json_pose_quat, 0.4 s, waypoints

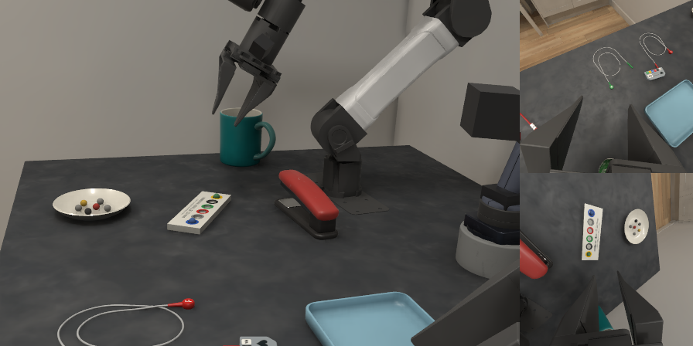R 259 -310 922, 45 -13 -88, 85 -25 47, 35. L 369 322 929, 55 -41 -73, -70 -70 -13, 75. Camera 565 553 1130, -37 -88 -31, -93 38 4
{"right": {"position": [0.259, -0.310, 0.922], "rotation": [0.193, 0.777, 0.581, 0.148], "gripper": 0.035}, "left": {"position": [0.369, 0.322, 0.929], "rotation": [0.083, 0.848, -0.379, 0.361], "gripper": 0.075}}

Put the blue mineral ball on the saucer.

{"right": {"position": [0.293, -0.277, 0.892], "rotation": [0.304, 0.616, 0.726, 0.013], "gripper": 0.022}, "left": {"position": [0.368, 0.322, 0.929]}}
